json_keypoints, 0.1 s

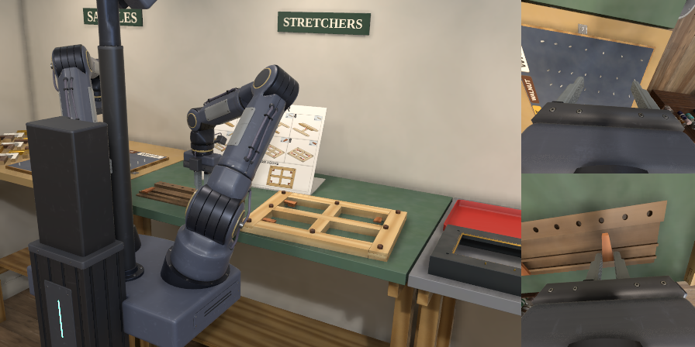R 355 45 45, 1 1 -100, -2 -100 -1, 21. L 402 521 150, 0 0 -100, -100 -7 0, 88. Base. Camera -839 -816 560, 83 46 -30, 49 -87 2
{"right": {"points": [353.4, 43.5, 164.6, 355.1, 65.1, 44.8, 354.2, 24.2, 44.4]}, "left": {"points": [401.6, 521.2, 270.3, 347.6, 517.3, 150.2, 455.8, 524.6, 150.3]}, "base": [0.0, 0.0, 0.000]}

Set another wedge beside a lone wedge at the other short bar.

{"right": {"points": [365.9, -4.7, 179.0, 373.8, 14.9, 59.3, 367.2, -23.4, 58.9]}, "left": {"points": [401.5, 520.1, 270.8, 347.5, 516.3, 150.8, 455.7, 523.7, 150.9]}, "base": [0.0, 0.1, 0.000]}
